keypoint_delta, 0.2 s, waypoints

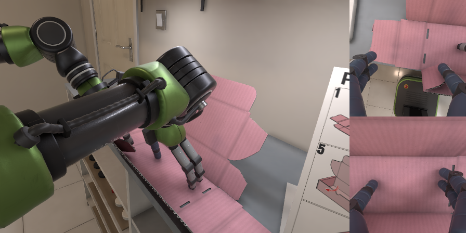R 15 292 366, 22 96 17, 69 -3 -72, 105, tips 0 -62 145, 12 60 146, -12 61 147. L -139 256 466, 27 90 34, 65 9 -75, 106, tips 0 63 145, 12 -61 147, -12 -61 147. Base. Camera 313, 2 42 91, 100 -5 0

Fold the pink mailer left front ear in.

R498509503501505496506496489t500500500i500500500m500499500 L492496528502501495497500502t500501500i500500500m500499500 B500500500
